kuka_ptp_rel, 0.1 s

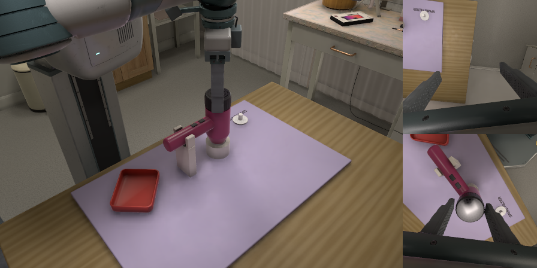R joints 111 25 -96 112 -72 86 -126, 512 -59 171, 0 0 -100, -53 85 0, 67. L joints 128 28 -116 63 -58 99 -150, 692 276 348, 0 0 -100, 0 100 0, 128. Torso joints 634. Camera 842 -577 568, -46 63 -63, 82 57 -3

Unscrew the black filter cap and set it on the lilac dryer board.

R: PTP_REL {A1 1.15, A2 -0.20, A3 -1.33, A4 0.11, A5 0.61, A6 -1.17, A7 11.73}
